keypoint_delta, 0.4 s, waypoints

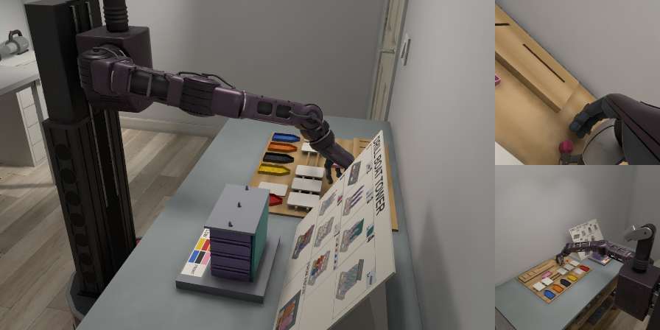R 247 566 978, 0 100 0, 97 0 -23, 28, tips 13 19 104, 20 60 105, 5 59 105, -8 34 55, -18 33 50. Base. Camera 1419, 1 47 88, 100 -1 0

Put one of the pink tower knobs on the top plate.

R500511500504500498495500501t500500500i500500500m500500500r499500500l500500501 B500500500
